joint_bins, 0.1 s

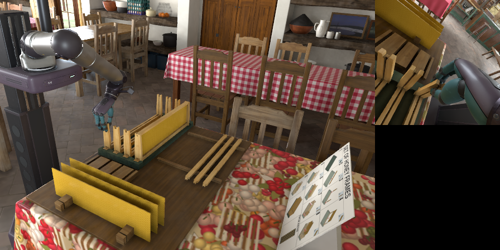R joints 18 80 56 116 88 -94 9, 374 56 901, 4 -4 -100, -5 -100 4, 4, tips 16 35 124, 25 54 126, 7 55 125, -10 43 56, -22 42 51. Torso joints 825. Base. Camera 1234 -802 1526, -41 79 -45, 88 48 5

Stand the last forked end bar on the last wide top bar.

128 127 128 128 128 128 128 0 126 117 133 130 134 130 129 132 130 128 128 128 128 128 128 128 128 128 128
